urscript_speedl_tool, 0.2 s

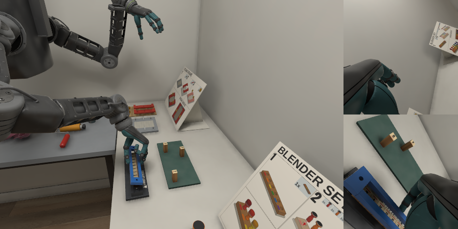R -136 485 583, -13 90 -42, 94 24 23, 21, tips 15 22 124, 15 71 125, 6 45 63, -10 43 56. L -105 64 984, 34 94 -3, -74 29 60, 96, tips 15 12 123, 21 -106 124, 4 -106 125, -13 -107 122. Base. Camera 562, 0 44 90, 100 -1 0

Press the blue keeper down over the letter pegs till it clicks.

speedl(in_tool([0.007, 0.003, 0.020, -0.05, -0.01, 0.03]), a=5) # right
rq_move(237) # right
set_thumb([0.000, 0.000, 0.000]) # right
set_index([0.000, 0.000, 0.000]) # right
set_middle([0.000, 0.000, 0.000]) # right
set_ring([0.000, 0.000, 0.000]) # right
speedl(in_tool([0.000, 0.000, 0.000, 0.00, 0.00, 0.00]), a=5) # left
rq_move(0) # left
set_thumb([0.000, 0.000, 0.000]) # left
set_index([0.000, 0.000, 0.000]) # left
set_middle([0.000, 0.000, 0.000]) # left
set_ring([0.000, 0.000, 0.000]) # left
set_base([0.000, 0.000, 0.00])
